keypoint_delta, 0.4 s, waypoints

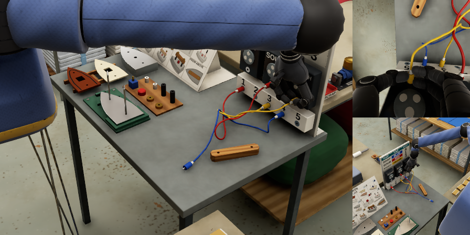R 367 872 1282, 19 97 14, -60 0 80, 6, tips 0 -16 160, 15 10 159, -15 14 162. Camera 1827, 0 59 81, 100 0 0

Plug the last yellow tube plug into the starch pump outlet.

R501500502504501494497501504t500495499i500510500m500506498
